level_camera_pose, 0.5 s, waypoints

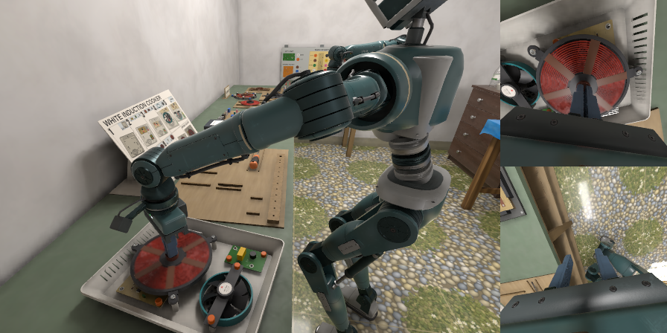R 377 294 1210, -1 100 2, 99 1 -17, 42. L -180 425 409, -1 100 1, -66 -2 75, 4. Base. Camera 1275, 0 47 88, 100 1 0
R594574552499600502599501483042 L455606352499600501434498575004 B500500500

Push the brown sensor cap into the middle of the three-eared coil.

R594573552499600502599501483042 L457594352499600501435499576044
